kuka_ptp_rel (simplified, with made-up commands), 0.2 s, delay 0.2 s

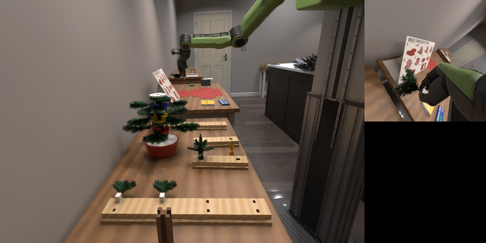R joints 15 45 71 -88 70, 422 -617 1040, -17 -10 -98, 6 -99 9, 9, tips 15 35 124, 25 57 126, 7 59 125, -10 43 56. Torso joints 916. Base. Camera 741 652 1170, -21 -92 -32, -97 24 -5

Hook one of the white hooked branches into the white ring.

PTP_REL {A1 0.14, A2 -0.17, A3 0.03, A4 -0.13, A5 -0.09}
GRIP(0.0)
SET_base({forward 0.0, left 0.0, turn_left 1.90})
